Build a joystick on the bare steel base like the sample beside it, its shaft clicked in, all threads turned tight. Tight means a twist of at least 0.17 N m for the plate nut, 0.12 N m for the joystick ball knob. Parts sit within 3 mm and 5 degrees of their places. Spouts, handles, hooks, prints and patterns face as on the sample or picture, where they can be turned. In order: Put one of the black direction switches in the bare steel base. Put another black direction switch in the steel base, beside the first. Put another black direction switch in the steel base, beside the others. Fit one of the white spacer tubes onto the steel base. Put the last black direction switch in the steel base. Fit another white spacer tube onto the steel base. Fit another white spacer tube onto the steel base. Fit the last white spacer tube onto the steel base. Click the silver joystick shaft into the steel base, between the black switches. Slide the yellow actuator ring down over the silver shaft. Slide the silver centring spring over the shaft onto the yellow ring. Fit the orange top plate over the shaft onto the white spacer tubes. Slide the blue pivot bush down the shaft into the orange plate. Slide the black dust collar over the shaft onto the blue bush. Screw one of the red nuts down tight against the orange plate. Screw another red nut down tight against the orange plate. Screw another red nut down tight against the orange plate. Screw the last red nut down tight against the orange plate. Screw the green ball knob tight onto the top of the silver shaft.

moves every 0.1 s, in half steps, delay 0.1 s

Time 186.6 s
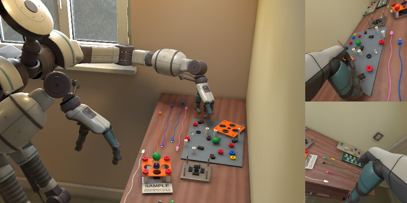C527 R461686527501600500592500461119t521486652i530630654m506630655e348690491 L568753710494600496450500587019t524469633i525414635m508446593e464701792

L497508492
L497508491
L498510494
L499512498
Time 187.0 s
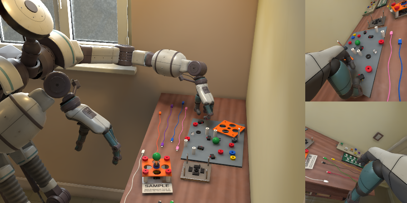C527 R461686527501600500592500461119t521486652i530630654m506630655e348690491 L568754709494600496450500587019t524469633i525414635m508446593e464701792

L498514501
L498514501e501496502
L500512500
L500512500
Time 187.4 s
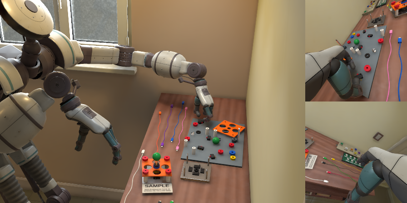C527 R461686527501600500592500461119t521486652i530630654m506630655e348690491 L568757709494600496450500587019t524469633i525414635m508446593e464702792

L500512500500502500500
L500512500
L500512500
L500512500
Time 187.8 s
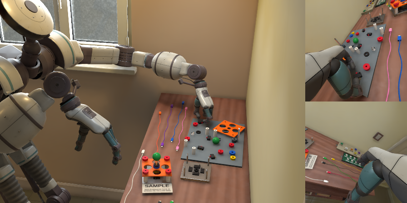C527 R461686527501600500592500461119t521486652i530630654m506630655e348690491 L568759709494600496451500587019t524469633i525414635m508446593e464702792

L500512500
L500510500
L500508500
L500504500
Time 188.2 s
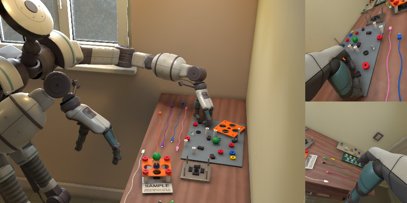C527 R461686527501600500592500461119t521486652i530630654m506630655e348690491 L568762709494600496451500587019t524469633i525414635m508446593e464703791

L500504500
L500504500
L500504500
L500504500
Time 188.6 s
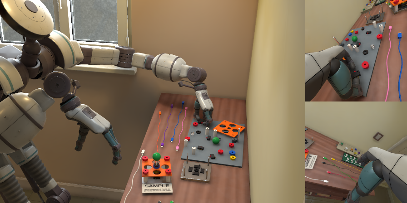C527 R461686527501600500592500461119t521486652i530630654m506630655e348690491 L568763709494600496451500587019t524469633i525414635m508446593e464703791

L500506500
L500506500
L500500500
Li500500501
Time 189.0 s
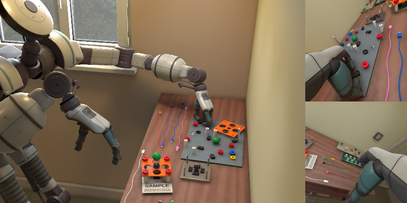C527 R461686527501600500592500461119t521486652i530630654m506630655e348690491 L568763709494600496451500587019t524469633i525414635m508446593e464704791

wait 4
L500496500
L501490502t500498500i500502500
Lt500495500i500505500
hold
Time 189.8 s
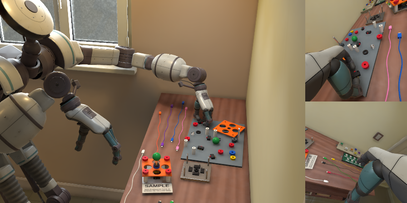C527 R461686527501600500592500461119t521486652i530630654m506630655e348690491 L568762709494600496451500587019t524469633i525415635m508446593e464703791

Li501505500
Li501505500
Lt500499500i501505500
Lt500498500i500505500
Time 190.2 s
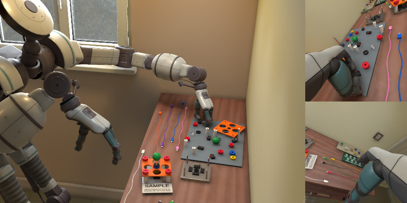C527 R461686527501600500592500461119t521486652i530630654m506630655e348690491 L568762709494600496451500587011t524464633i526421635m508446593e464703791

Lt500497500i500505500
Lt500497500i500505500
Lt500497500i501505500
Lt500500499i500501499
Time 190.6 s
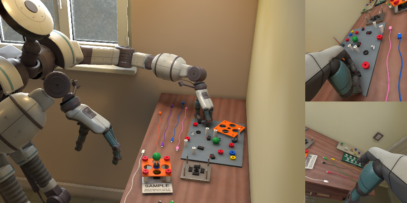C527 R461686527501600500592500461119t521486652i530630654m506630655e348690491 L568762709494600496451500587006t524462633i527426636m508446593e464703791

Lt500498498i500502498m500500498
Li500503498m500501496
Lt501496499i501504499
Lt501495499m500500496
